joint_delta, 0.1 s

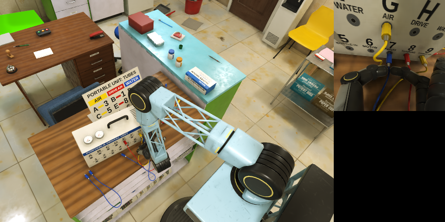R joints -7 87 3 115 24 -74 86, 627 -2 32, 75 -27 -61, -22 -96 16, 3, tips 0 -15 157, 30 122 160, 0 11 159, -30 125 157. Torso joints 902. Base. Camera 147 449 1303, 36 -47 -80, -70 -71 9

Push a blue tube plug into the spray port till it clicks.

R501499499497499504498497t500501500i500499501m500498500r500497503
